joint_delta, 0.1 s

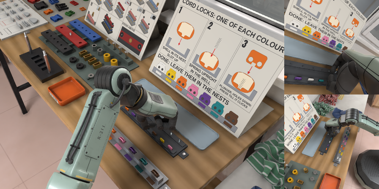R joints -7 20 99 -28 -94 43, 670 -11 33, -1 0 -100, 71 -70 -1, 0, tips 22 43 129, 24 70 131, 8 52 89, -13 48 79. Torso joints 585. Base. Camera 162 -255 713, 62 36 -70, 49 -87 -1

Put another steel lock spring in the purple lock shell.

R508521454487517535501t500500500i500500500m500500500r500500500 B500500500
